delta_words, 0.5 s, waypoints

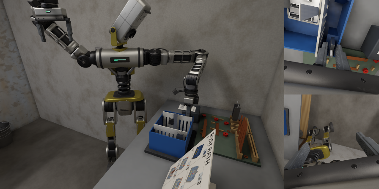R -384 36 738, 0 100 0, -100 0 -5, 110. L 257 459 771, 0 100 -1, 43 1 90, 19. Base. Camera 601, -1 39 92, 100 2 0

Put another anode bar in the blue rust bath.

R right 0 L right 3 up 41 away 1 B500500500
